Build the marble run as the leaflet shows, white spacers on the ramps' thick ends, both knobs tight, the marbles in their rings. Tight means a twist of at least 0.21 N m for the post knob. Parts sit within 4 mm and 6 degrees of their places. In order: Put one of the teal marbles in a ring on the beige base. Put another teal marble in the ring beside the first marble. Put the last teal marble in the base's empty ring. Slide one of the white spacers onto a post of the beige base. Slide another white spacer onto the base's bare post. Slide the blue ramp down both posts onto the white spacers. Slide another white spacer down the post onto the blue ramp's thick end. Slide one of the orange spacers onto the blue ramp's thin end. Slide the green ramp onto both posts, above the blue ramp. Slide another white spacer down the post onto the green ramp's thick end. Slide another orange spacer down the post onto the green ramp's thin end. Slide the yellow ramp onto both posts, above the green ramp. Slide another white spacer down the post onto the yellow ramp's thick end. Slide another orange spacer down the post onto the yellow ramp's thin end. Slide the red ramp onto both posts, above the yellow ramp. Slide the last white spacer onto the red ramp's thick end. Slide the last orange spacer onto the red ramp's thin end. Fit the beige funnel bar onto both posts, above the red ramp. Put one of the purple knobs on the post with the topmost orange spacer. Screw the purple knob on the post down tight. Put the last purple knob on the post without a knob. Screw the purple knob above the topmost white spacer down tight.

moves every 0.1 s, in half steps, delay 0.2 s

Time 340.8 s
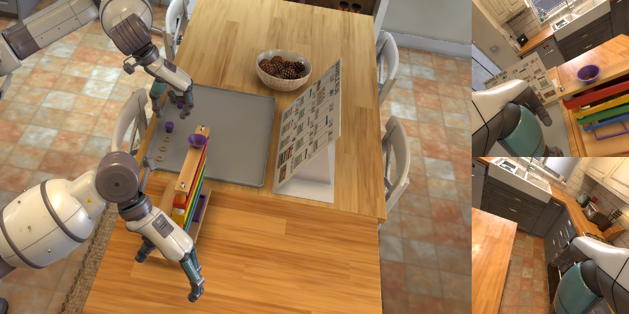C541 R495767456500600500585500447119t521486652i530630654m506630655e378772441 L487772601500600499400500492025t522473653i522411655m509445593e428744710

L494558595502488501500e465538574
L494558593502488501500e463544575
L494556595500488500500e458540570
L494558595500488500500e453540570
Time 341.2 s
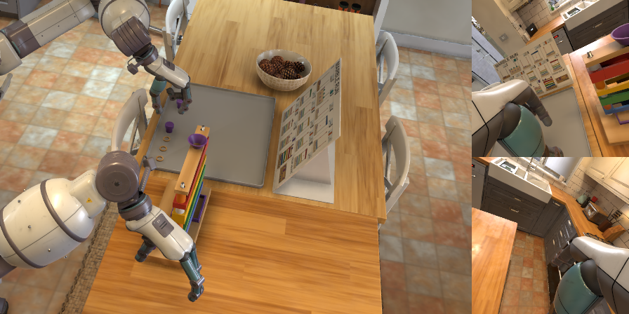C541 R495767456500600500585500447119t521486652i530630654m506630655e378772441 L486784620500600499401500483025t522473653i522411655m509445593e421752726

L495556597502488499500e451540568
L494558595502488501500e450540564
L494556595501488502500
L494558595501488502500
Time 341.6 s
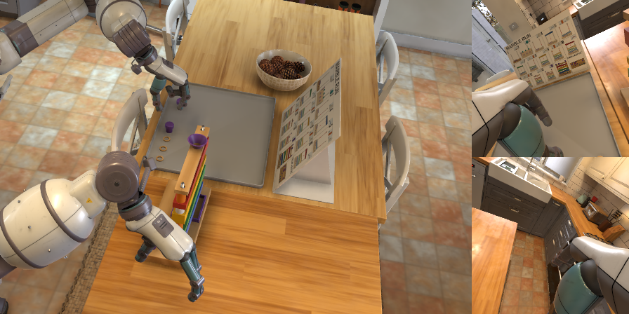C541 R495767456500600500585500447119t521486652i530630654m506630655e378772441 L484796640500600499403500475025t522473653i522411655m509445593e410761740

L495562585502488499500
L497570561502488499500e464534535
L497570534502490499500e482524518
L499554511500494500500
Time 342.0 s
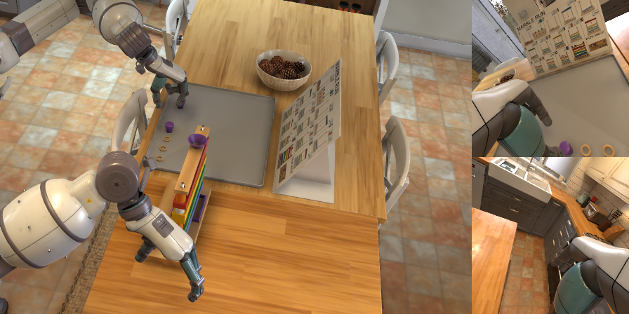C541 R495767456500600500585500447119t521486652i530630654m506630655e379772441 L483808659500600500406500467025t522473653i522411655m509445593e401770751

L500534500
L500516500500498500500
L500504500
hold
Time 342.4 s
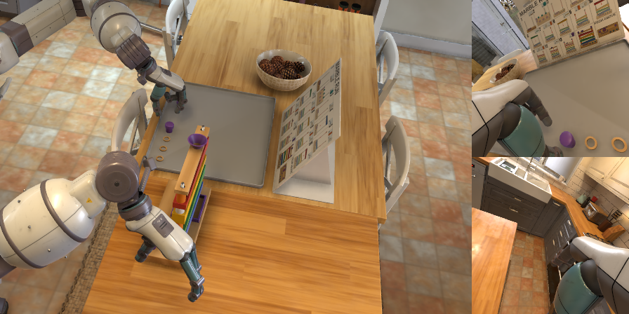C541 R495767456500600500585500447119t521486652i530630654m506630655e378772441 L483818661500600500407500463025t522473653i522411655m509445593e400773752

hold
hold
L505518496
L509534493
L508544491
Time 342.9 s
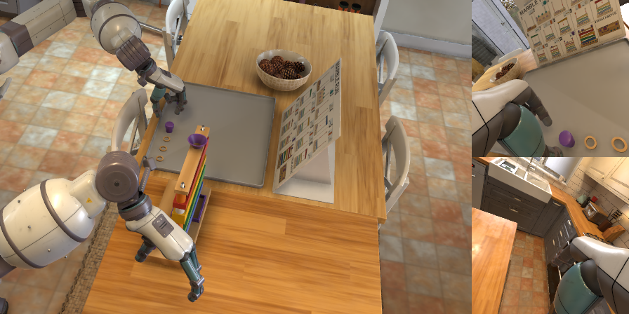C541 R495767456500600500585500447119t521486652i530630654m506630655e378772441 L483818661500600500407500463025t522473653i522411655m509445593e400773752

L507540494
L503534495
L501524498e502504499
L500512500e498496501
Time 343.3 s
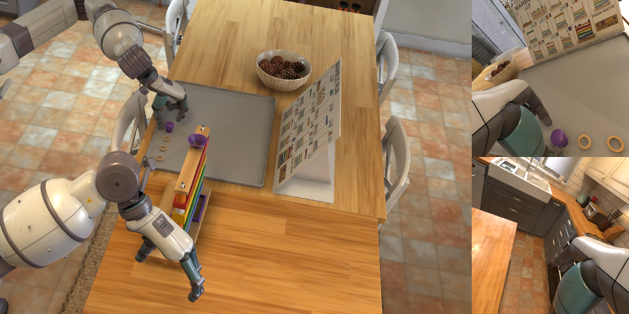C541 R495767456500600500585500447119t521486652i530630654m506630655e378772441 L485827660500600500407500463025t522473653i522411655m509445593e402776751

Le499494498
hold
hold
hold
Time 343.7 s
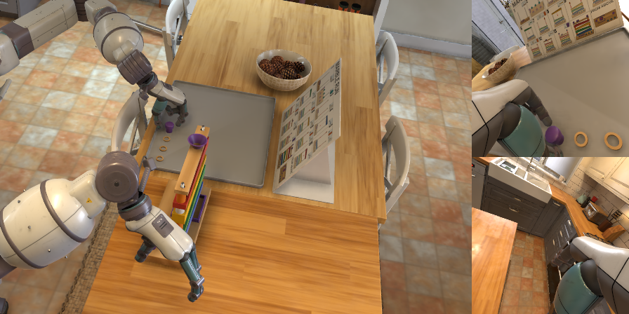C541 R495767456500600500585500447119t521486652i530630654m506630655e379772441 L485829660500600500407500463025t522473653i522411655m509445593e402776751

hold
Lt500498500i500502500
Lt500494500i500505500
hold
Lt500495500i501505500
Lt500495500i501505500
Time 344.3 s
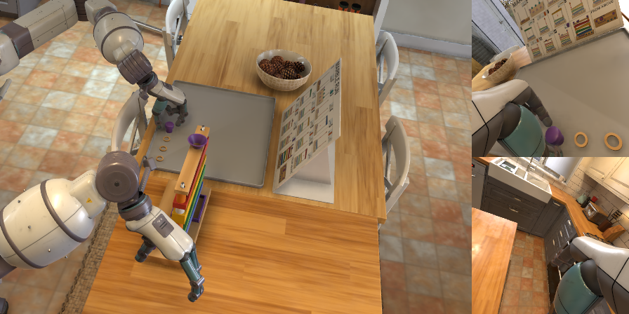C541 R495767456500600500585500447119t521486652i530630654m506630655e379772441 L485829660500600500407500463020t522470653i522414655m509445593e402776751

Li500505500
Lt499496500i500505500
Lt500497499i500502499
Lt500493498i501506498m500500498
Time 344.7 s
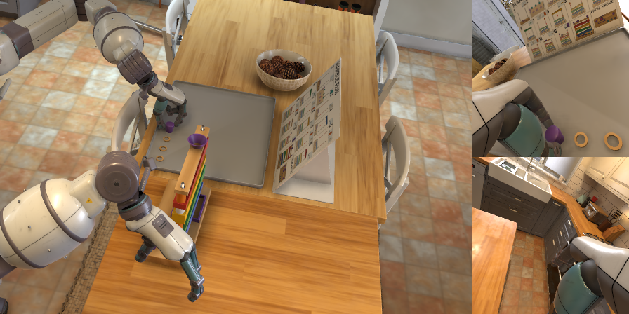C541 R495767456500600500585500447119t521486652i530630654m506630655e379772441 L485829660500600500407500463013t522466654i523419655m509445593e402776751

Lt501489497i502510497m500501496
Lt501489497i502511497
Lt501489497m500500496
Lm500500496
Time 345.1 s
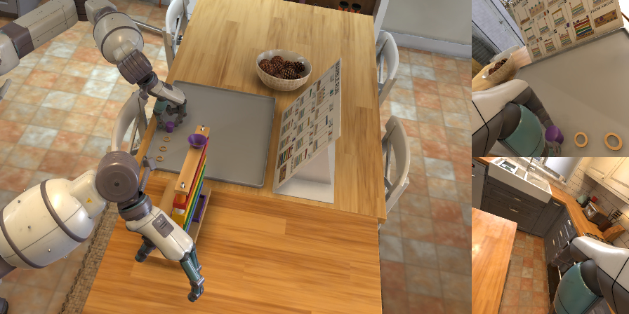C541 R495767456500600500585500447119t521486652i530630654m506630655e379772441 L485829660500600500407500463011t522464653i523419654m509446590e402776751

Lm500500496
Lm500500496
L500496500
L500476500m500500496
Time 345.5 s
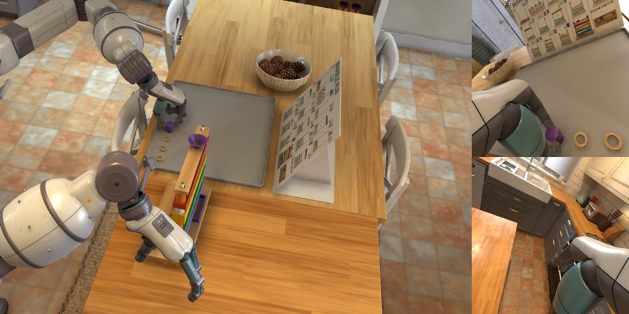C541 R495767456500600500585500447119t521486652i530630654m506630655e379772441 L485829660500600500407500463011t522464653i524420654m509446585e402776751

L499452498
L499434482500502500500
L495430460502506501500m500499498
L492432429502512499500e538456460
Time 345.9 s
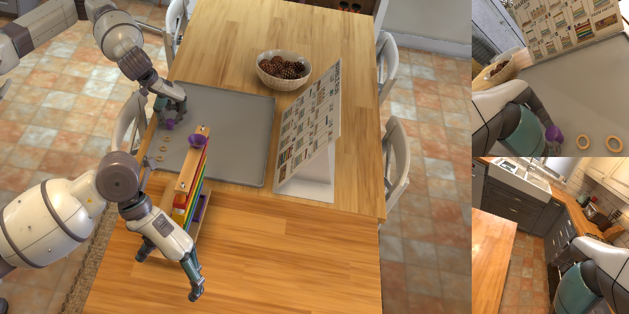C541 R495767456500600500585500447119t521486652i530630654m506630655e379772441 L485821658500600499407500463011t522464653i524420654m509446580e403773750

L490440407500514500500
L487444398500516500500
L487446398501516502500e553460439
L487444398500516500500e548454436
